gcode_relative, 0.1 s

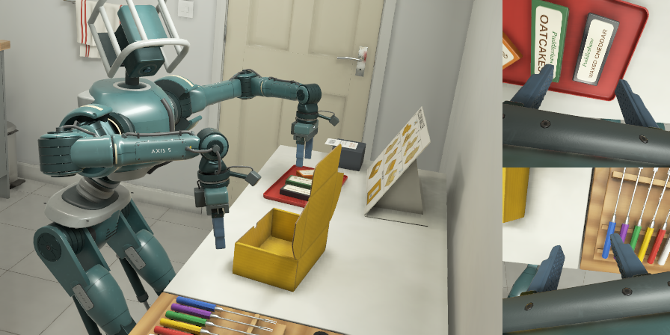R 454 -335 964, 17 -1 -99, 46 -88 8, 60. L 436 372 926, 5 -1 -100, -1 -100 1, 80. Base. Camera 930 -1521 1609, -31 88 -35, 93 36 9

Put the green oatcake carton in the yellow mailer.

T2 G91 G1 X-5.5 Y25.2 Z-0.3 A0.0 B1.0 C0.2 S80.4
